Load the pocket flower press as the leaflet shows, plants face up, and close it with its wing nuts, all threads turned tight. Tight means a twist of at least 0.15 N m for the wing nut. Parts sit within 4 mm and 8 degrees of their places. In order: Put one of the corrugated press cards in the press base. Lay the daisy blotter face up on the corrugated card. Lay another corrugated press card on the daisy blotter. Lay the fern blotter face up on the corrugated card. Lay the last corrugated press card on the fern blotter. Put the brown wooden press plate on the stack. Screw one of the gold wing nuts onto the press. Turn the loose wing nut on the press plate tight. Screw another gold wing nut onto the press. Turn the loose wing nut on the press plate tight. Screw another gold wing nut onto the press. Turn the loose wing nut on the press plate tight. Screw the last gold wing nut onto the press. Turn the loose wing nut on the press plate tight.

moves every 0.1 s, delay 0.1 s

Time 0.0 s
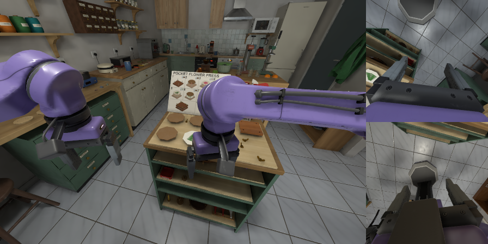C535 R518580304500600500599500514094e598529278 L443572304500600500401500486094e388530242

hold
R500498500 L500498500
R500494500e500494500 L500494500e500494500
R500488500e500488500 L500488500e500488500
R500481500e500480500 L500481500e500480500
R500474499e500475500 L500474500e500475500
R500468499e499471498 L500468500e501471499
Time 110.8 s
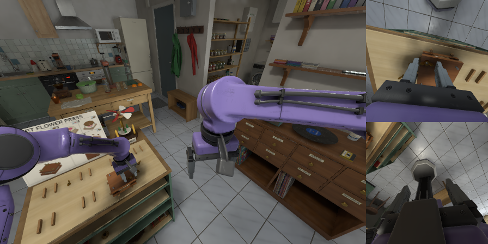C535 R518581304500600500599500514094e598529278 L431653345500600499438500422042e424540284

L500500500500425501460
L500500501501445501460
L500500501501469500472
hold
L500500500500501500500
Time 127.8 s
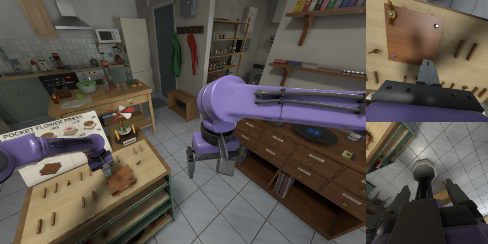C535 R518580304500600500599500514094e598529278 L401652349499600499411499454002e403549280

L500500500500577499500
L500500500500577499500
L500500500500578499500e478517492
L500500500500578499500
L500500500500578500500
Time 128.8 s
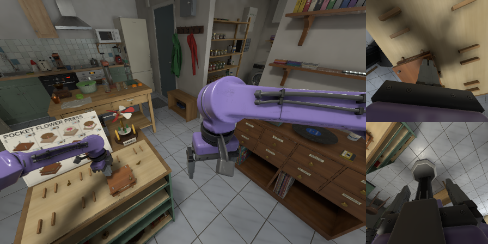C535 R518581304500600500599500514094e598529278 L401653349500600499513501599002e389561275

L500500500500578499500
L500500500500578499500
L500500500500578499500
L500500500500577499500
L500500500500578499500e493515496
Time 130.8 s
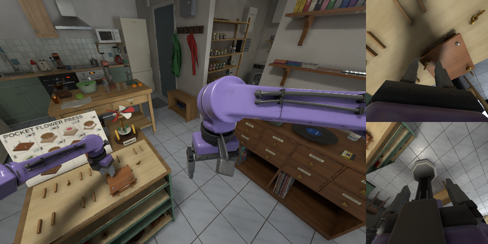C535 R518581304500600500599500514094e598529278 L401652349500600500600500504042e384569272

L500500500500421500500e507487505
L500500500500420500500
L500499500500420500500
L500499500500420501500e510484505
L500500500500420501500
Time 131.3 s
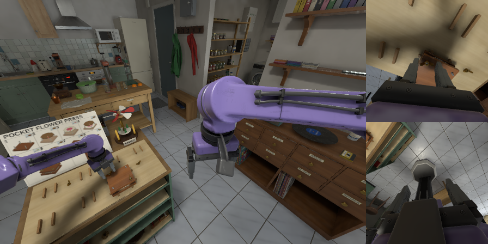C535 R518581304500600500599500514094e598529278 L401652349500600500541500591042e387563273

L501500500500420501500
L500500500500420500500e513485507
L500499500500420500500
L500500499500420500500
L500499500500420500500e516485507
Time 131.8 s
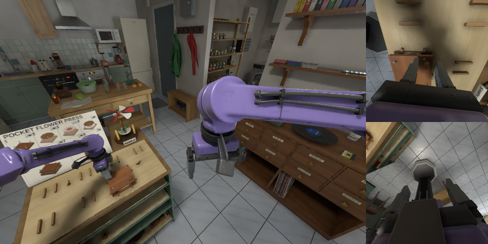C535 R518581304500600500599500514094e598529278 L401652349500600500445500583042e391558276

L500500500500420500500
L500499500500420501500
L499499500500420501500
L500499500500420501500e522487509
L500500500500420500500
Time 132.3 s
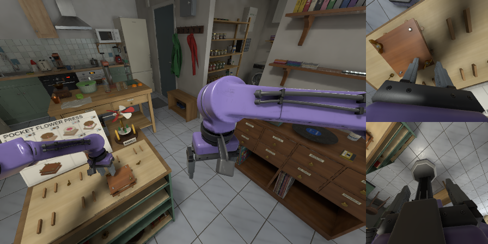C535 R518580304500600500599500514094e598529278 L401652349500600499401500486042e399551279

L500500500500420500500
L499500500500420500500
L499499500500420500500
L500499500500420501500
L500499500500420501500
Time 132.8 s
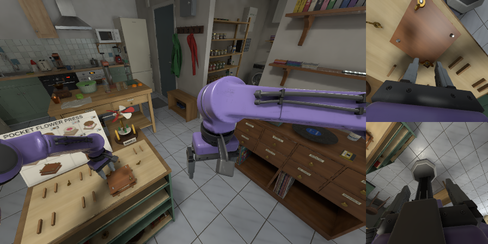C535 R518581304500600500599500514094e598529278 L401652349500600499481499402042e412546283

L500500500500425501460e524497507
L500500500500445501460
L500500500500469500476
hold
L500500500500501500500
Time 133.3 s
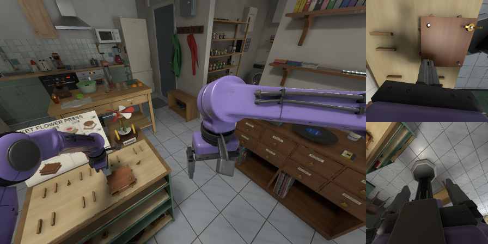C535 R518580304500600500599500514094e598529278 L401652349500600499549499413002e418545285

L500500500500525500500
L500501500500550500500
L500501500500569499500
L500501500500577499500
L500501500500579499500e471507491
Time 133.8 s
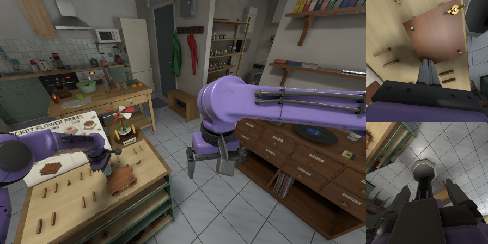C535 R518580304500600500599500514094e598529278 L401652349500600499488499401002e413546284

L500501500500579499500
L500501500500580499500
L500501500500580499500
L500501500499580499500e473514490
L500501500499580499500
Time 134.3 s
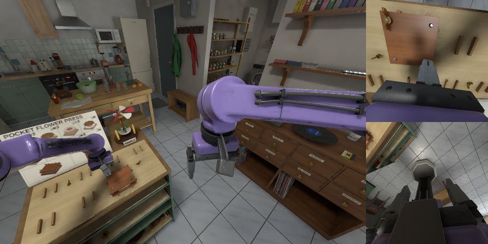C535 R518581304500600500599500514094e598529278 L401652349499600500409499458002e404548281

L500501500499580499500
L500501500499580499500
L500501500499580500500e480518492
L500501500499580500500
L500501500499580500500
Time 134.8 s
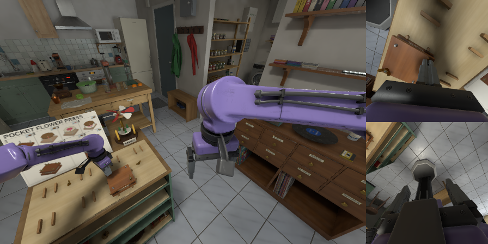C535 R518580304500600500599500514094e598529278 L401652349500600500422500563002e394554277

L500501500499580500500
L500501500500580500500e486518494
L500501500500580500500
L500501500500580499500
L500501500500580499500
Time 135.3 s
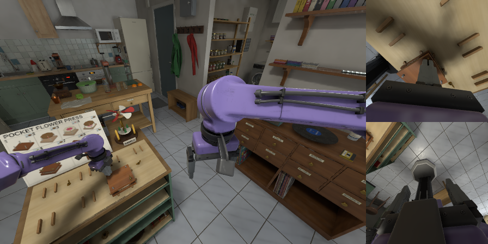C535 R518580304500600500599500514094e598529278 L401652349500600499534501594002e388562274

L500501500500580499500e490517495
L500501500500580499500
L500501500500580499500
L500501500499579499500
L500501500499573499500e495513497
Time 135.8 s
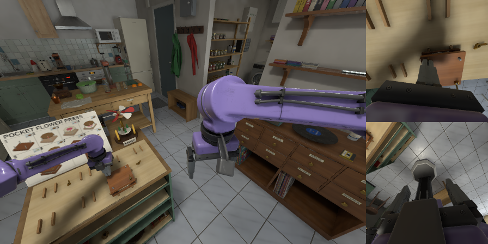C535 R518580304500600500599500514094e598529278 L401652349500600500599500511002e384568272

L500501500499563499500
L500501500499543500500
hold
L500501500500509500500
hold
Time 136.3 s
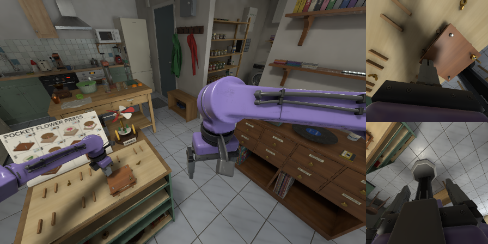C535 R518581304500600500599500514094e598529279 L401652349500600500589500455002e383571271

hold
hold
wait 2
L500501500499500500540
L500500500499498500500
L500500500500494500500
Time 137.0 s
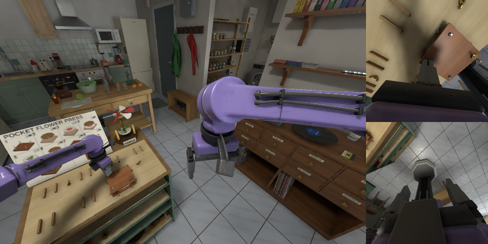C535 R518581304500600500599500514094e598529278 L401652349500600499589500454020e383572271

L500499500500480500500
L500499500500464501500e501496499
L500499500500446501500
L500500500500433501500
L500500500500425500500
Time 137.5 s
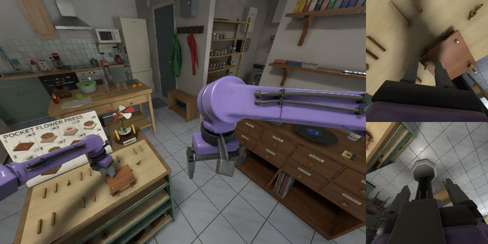C535 R518580304500600500599500514094e598529278 L401652349500600499600500494042e384569272

L500500500500422500500e506487504
L500499500500420500500
L500499500500420501500
L500500500500420501500e509485504
L500500500500420501500
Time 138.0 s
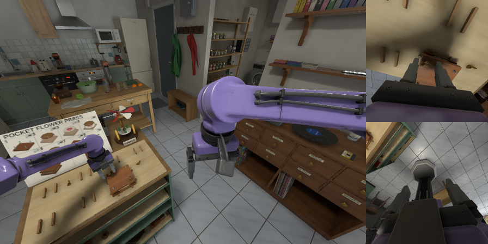C535 R518581304500600500599500514094e598529278 L401652349500600499551500586042e387563274

L501500500500420501500
L500499500500420501500
L500499500500420500500e514484506
L500499500500420500500
L500500500500420500500
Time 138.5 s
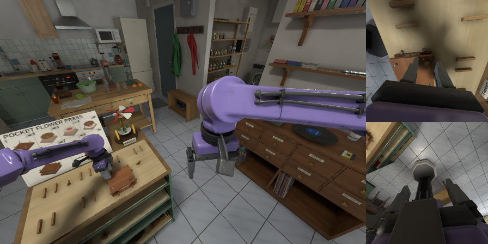C535 R518581304500600500599500514094e598529278 L401652349500600500454500589042e391558276

L500500500500420500500e517485507
L500500500500420501500
L500499500500420501500
L500500499500420501500
L500499500500420500500e522488508
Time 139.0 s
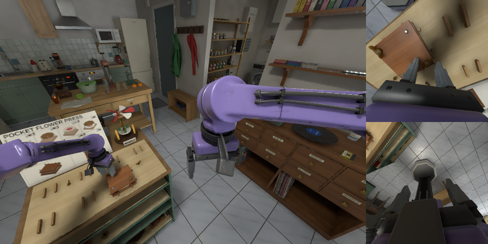C535 R518580304500600500599500514094e598529278 L401652349500600499400500497042e399551279

L500500500500420500500
L499500500500420500500
L499500500500420501500
L500499500500421501500
L500499500500421501500e525495508
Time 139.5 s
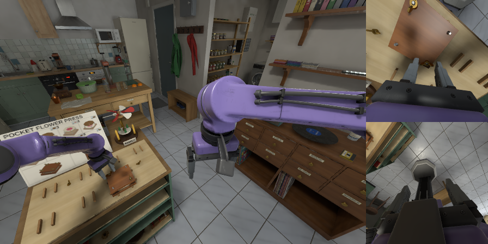C535 R518580304500600500599500514094e598529278 L401652349500600499470499405042e412546283

L500499500500425500460
L500500500500445500460
L500500500500469500466
hold
L500500500500501500500
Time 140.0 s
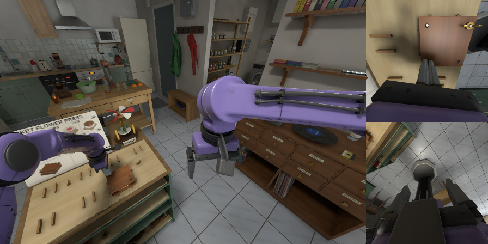C535 R518580304500600500599500514094e598529278 L401652349500600499547499412003e417545285

L500501500500524500500
L500501500500549500500
L500501500500568500500
L500501500500577499500e473505491
L500501500500579499500
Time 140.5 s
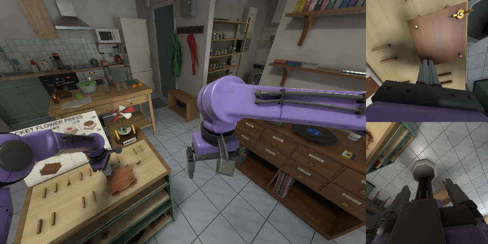C535 R518580304500600500599500514094e598529278 L401652349500600499510499400002e414546284

L500501500500580499500
L500501500500580499500e471511490
L500501500500580499500
L500501500499580499500
L500501500499580499500
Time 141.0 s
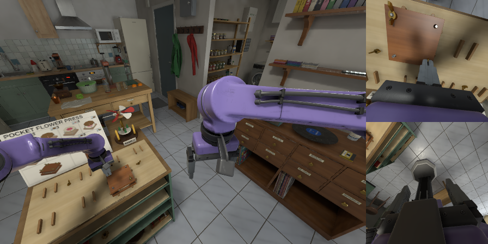C535 R518580304500600500599500514094e598529278 L401652349499600500410499457002e401550280

L500501500499580499500e476517491
L500501500499580499500
L500501500499580499500
L500501500499580500500
L500501500500580500500e483519494
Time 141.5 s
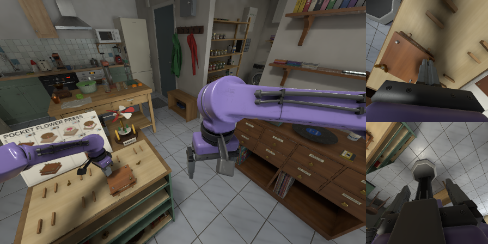C535 R518580304500600500599500514094e598529278 L401652349500600499422500563002e393556276

L500501500500580500500
L500501500500580500500
L500501500500580499500
L500501500500580499500e489518496
L500501500500580499500
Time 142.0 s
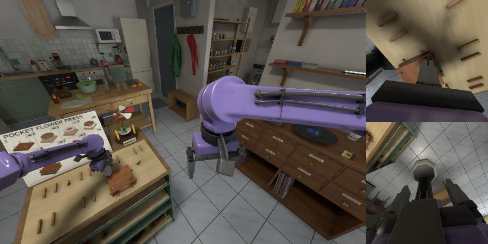C535 R518580304500600500599500514094e598529278 L401652349500600500512501599002e388561274

L500501500500580499500
L500501500500580499500e491517495
L500501500499580499500
L500501500499579499500
L500501500499573499500
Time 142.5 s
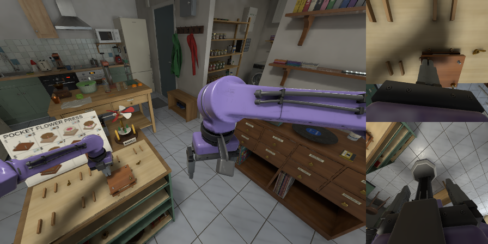C535 R518580304500600500599500514094e598529278 L401652349500600500598500522002e384569272

L500501499500564500500e495512497
L500501499500543500500
L500501500499524500500
L500501500499509500500
hold
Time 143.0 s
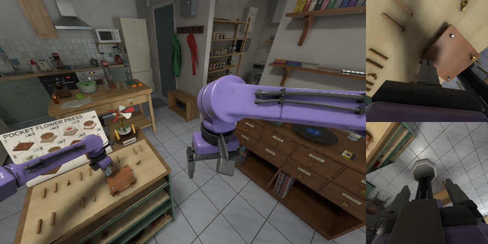C535 R518580304500600500599500514094e598529278 L401652349500600500589500454002e383572271

hold
hold
L500501500499498500540
L500500500499493500500
L500500500500480500500
L500499500500464501500
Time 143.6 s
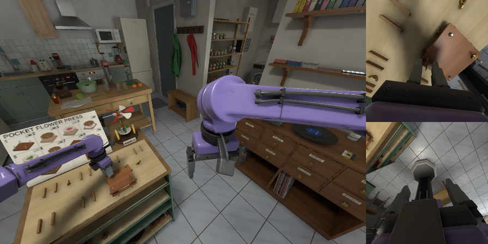C535 R518580304500600500599500514094e598529278 L401652349500600499590499457042e383571271

L500499499500446501500
L500500499500433501500e504490503
L500500500500425500500
L500500500500422500500
L500500501500420500500
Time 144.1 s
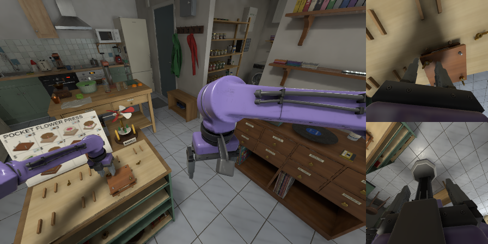C535 R518581304500600500599500514094e598529278 L401653349500600499597500525042e384568272

L500499500500420501500e508486504
L500499500500420501500
L500499500500420501500
L500499500500420501500
L500500500500420500500e512485506
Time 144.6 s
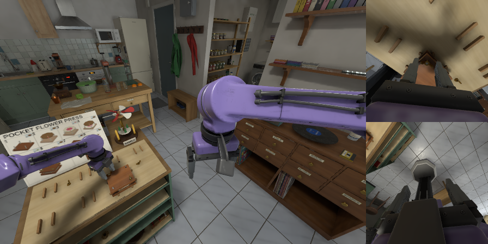C535 R518580304500600500599500514094e598529278 L401652349500600500509500600042e389561274

L500500500500420500500
L500500500500420500500
L500500500500420501500e516484507
L500499500500420501500
L500499500500420500500
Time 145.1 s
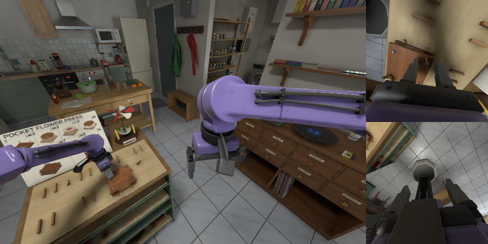C535 R518580304500600500599500514094e598529278 L401652349500600500414500551042e395554277

L500500499500420500500
L500500500500420500500
L500500500500420500500e523488509
L500499500500420501500
L500499500500420501500
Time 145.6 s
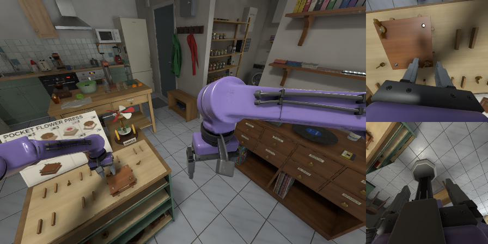C535 R518581304500600500599500514094e598529278 L401653349500600499417500444042e404549281

L500499500500421501500
L500499500500421500500e524494508
L500500500500420500500
L499500500500424500460
L499500500500445501460
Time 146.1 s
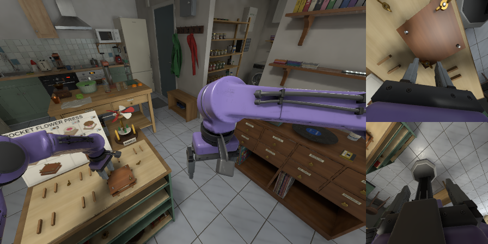C535 R518580304500600500599500514094e598529278 L401652349500600499514499401042e415546284

L500500500500469501466
hold
L500500500500501500500
L500500500500525500500
L500500500500550500500
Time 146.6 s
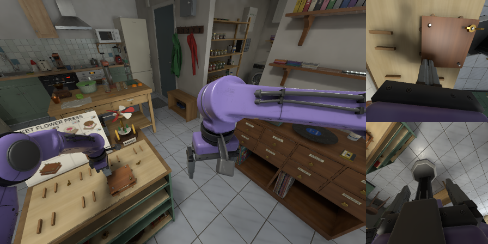C535 R518580304500600500599500514094e598529278 L401652349500600499548499412002e417545285

L500501500500569500500e474504492
L500501500500576499500
L500501500500579499500
L500501500500579499500
L500501500500580499500
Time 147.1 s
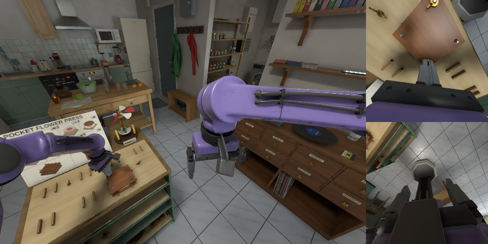C535 R518581304500600500599500514094e598529278 L401652349499600500456499410002e407547282

L500501500499580499500e473513490
L500501500499580499500
L500501500499580499500
L500501500499580499500
L500501500499580499500e478518491
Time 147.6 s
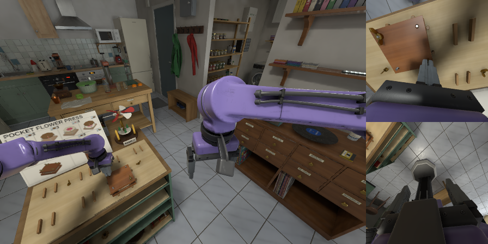C535 R518580304500600500599500514094e598529278 L401652349500600500400500501002e397552278

L500501500499580500500
L500501500499580500500
L500501500499580500500
L500501500500580500500e484518492
L500501500500580500500
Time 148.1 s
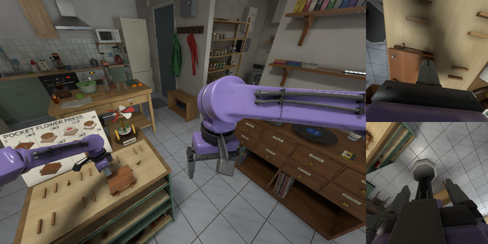C535 R518580304500600500599500514094e598529278 L401652349500600499457501590002e390559275

L500501500500580500500
L500501500500580499500
L500501500500580499500e490517495
L500501500500580499500
L500501500500580499500
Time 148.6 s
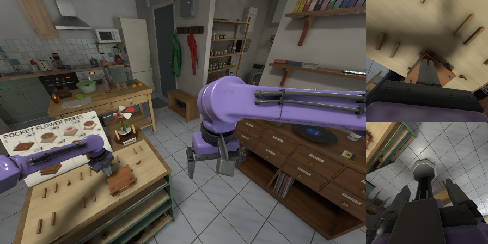C535 R518580304500600500599500514094e598529278 L401653349499600499563501578002e386566273

L500501500500580499500
L500501500500579499500e493516496
L500501500499573499500
L500501500499564500500
L500501500499543500500
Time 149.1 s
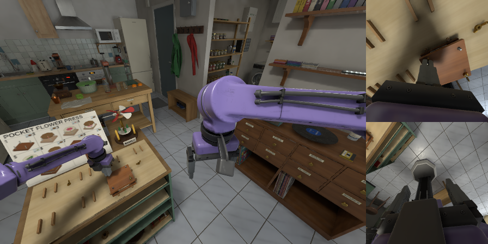C535 R518580304500600500599500514094e598529278 L401653349500600500598500481002e383571271

L500501500499524500500
hold
hold
hold
hold
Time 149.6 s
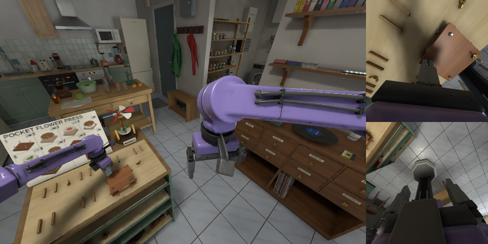C535 R518580304500600500599500514094e598529278 L401653349500600500588500453002e383572271

L500500500500498500540
L500500500500493500500
L500500500500480501500
L500499500499465501500
L501499500499447501500e504493503
